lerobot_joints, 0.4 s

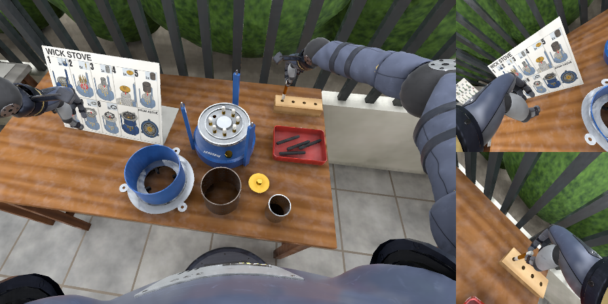R joints 77 30 -105 48 73 -33 34, 738 -283 150, 0 -1 -100, 100 0 0, 0, tips 15 35 124, 16 57 125, 6 44 67, -9 40 59, -21 40 54. L joints 67 75 -81 111 54 -52 47, 530 360 254, -1 0 -100, -100 0 1, 12, tips 15 -28 124, 15 -66 125, 6 -44 74, -10 -40 66, -21 -39 60. Torso joints 782. Base. Head -5 60. Camera 117 -6 736, 50 -4 -87, -9 -100 0
{"right_j1.pos": 76.6, "right_j2.pos": 29.6, "right_j3.pos": -104.9, "right_j4.pos": 48.4, "right_j5.pos": 73.3, "right_j6.pos": -32.7, "right_j7.pos": 34.5, "right_grip.pos": 0, "right_thumb_x.pos": 15.2, "right_thumb_y.pos": 35.1, "right_thumb_z.pos": 124.1, "right_index_x.pos": 15.9, "right_index_y.pos": 56.9, "right_index_z.pos": 125.3, "right_middle_x.pos": 6.3, "right_middle_y.pos": 44.3, "right_middle_z.pos": 67.2, "right_ring_x.pos": -9.4, "right_ring_y.pos": 40.2, "right_ring_z.pos": 59.3, "right_little_x.pos": -21.1, "right_little_y.pos": 39.7, "right_little_z.pos": 53.5, "left_j1.pos": 67.5, "left_j2.pos": 74.9, "left_j3.pos": -80.7, "left_j4.pos": 110.5, "left_j5.pos": 53.9, "left_j6.pos": -52.4, "left_j7.pos": 47.0, "left_grip.pos": 12, "left_thumb_x.pos": 14.5, "left_thumb_y.pos": -27.9, "left_thumb_z.pos": 124.3, "left_index_x.pos": 15.2, "left_index_y.pos": -65.5, "left_index_z.pos": 125.3, "left_middle_x.pos": 5.9, "left_middle_y.pos": -43.5, "left_middle_z.pos": 74.3, "left_ring_x.pos": -9.5, "left_ring_y.pos": -40.1, "left_ring_z.pos": 65.7, "left_little_x.pos": -21.0, "left_little_y.pos": -38.7, "left_little_z.pos": 59.7, "t1.pos": 781.9, "forward.pos": 0.0, "left.pos": 0.0, "turn_left.pos": 0.0, "pan.pos": -5.0, "tilt.pos": 60.0}

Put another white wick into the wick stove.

{"right_j1.pos": 85.5, "right_j2.pos": 33.4, "right_j3.pos": -107.6, "right_j4.pos": 67.3, "right_j5.pos": 65.4, "right_j6.pos": -41.1, "right_j7.pos": 49.3, "right_grip.pos": 1, "right_thumb_x.pos": 16.3, "right_thumb_y.pos": 46.8, "right_thumb_z.pos": 120.0, "right_index_x.pos": 17.4, "right_index_y.pos": 46.0, "right_index_z.pos": 121.4, "right_middle_x.pos": 6.4, "right_middle_y.pos": 44.3, "right_middle_z.pos": 62.7, "right_ring_x.pos": -10.0, "right_ring_y.pos": 41.9, "right_ring_z.pos": 55.9, "right_little_x.pos": -21.3, "right_little_y.pos": 41.3, "right_little_z.pos": 51.5, "left_j1.pos": 67.4, "left_j2.pos": 74.8, "left_j3.pos": -80.7, "left_j4.pos": 110.5, "left_j5.pos": 53.7, "left_j6.pos": -52.3, "left_j7.pos": 47.1, "left_grip.pos": 12, "left_thumb_x.pos": 14.6, "left_thumb_y.pos": -27.8, "left_thumb_z.pos": 124.4, "left_index_x.pos": 15.0, "left_index_y.pos": -65.2, "left_index_z.pos": 125.2, "left_middle_x.pos": 5.8, "left_middle_y.pos": -43.7, "left_middle_z.pos": 74.5, "left_ring_x.pos": -9.6, "left_ring_y.pos": -40.0, "left_ring_z.pos": 65.6, "left_little_x.pos": -20.8, "left_little_y.pos": -38.7, "left_little_z.pos": 59.8, "t1.pos": 782.6, "forward.pos": 0.0, "left.pos": 0.0, "turn_left.pos": 0.0, "pan.pos": -4.8, "tilt.pos": 59.9}
